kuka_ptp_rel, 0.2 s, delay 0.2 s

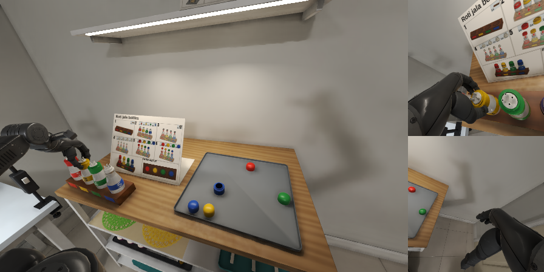R joints 123 35 -59 97 83 -115 58, 446 -157 408, 0 0 -100, 100 0 0, 96, tips 15 -12 123, 21 106 124, 4 106 125, -13 107 122, -28 104 102. L joints 93 124 -78 79 88 -63 3, 155 800 141, 0 0 -100, -67 -74 0, 37, tips 23 -19 124, 23 -72 125, 5 -70 124, -10 -43 56, -22 -42 51. Torso joints 217. Base. Camera 122 61 509, 65 58 -49, 63 -77 -7

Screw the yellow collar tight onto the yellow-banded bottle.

L: PTP_REL {A1 0.00, A2 0.03, A3 0.02, A4 0.05, A5 -0.02, A6 -0.01, A7 0.03}
L: GRIP(42.3)
L: SET_thumb({thumb_x -0.5, thumb_y 2.4, thumb_z 0.2})
L: SET_index({index_x 0.1, index_y -1.8, index_z 0.1})
L: SET_middle({middle_x -0.1, middle_y -1.3, middle_z -0.1})
